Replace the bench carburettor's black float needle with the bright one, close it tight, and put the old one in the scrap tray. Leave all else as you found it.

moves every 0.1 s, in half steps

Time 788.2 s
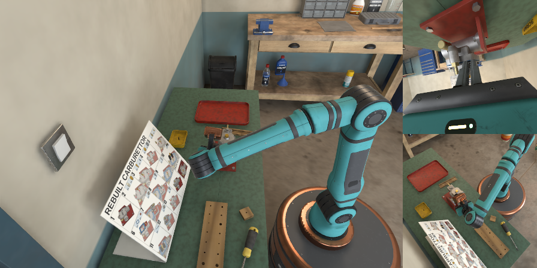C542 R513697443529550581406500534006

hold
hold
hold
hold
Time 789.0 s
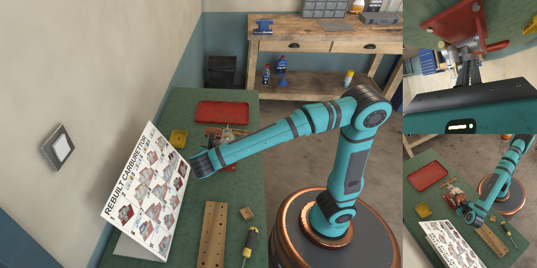C542 R513697443529550581406500534006

hold
hold
hold
hold
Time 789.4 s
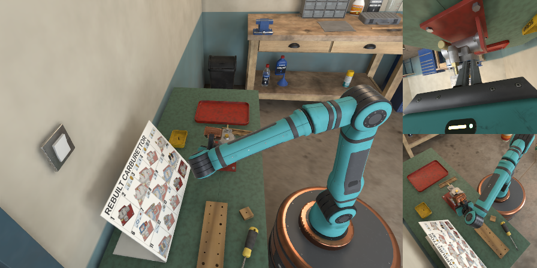C542 R513697443529550581406500534006

hold
hold
hold
hold
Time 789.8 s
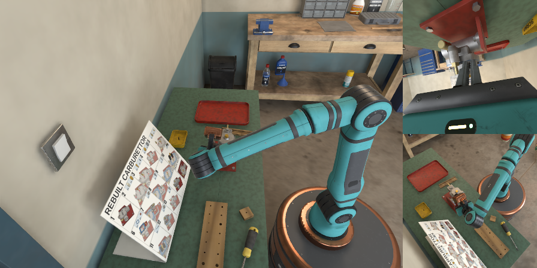C542 R514697443529550581406500534006

hold
hold
hold
R502496502
